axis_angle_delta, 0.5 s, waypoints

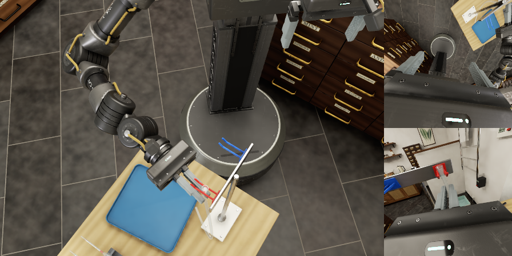R 584 -260 379, 79 61 -5, 61 -79 0, 6. L 386 -26 631, 0 0 -100, 0 -100 0, 110. Camera 781 -305 1160, -42 5 -91, 13 99 0

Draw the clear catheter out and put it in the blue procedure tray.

right position: -0.3 -0.4 0.7; gripper: 0.0
left position: 0.0 0.0 0.0
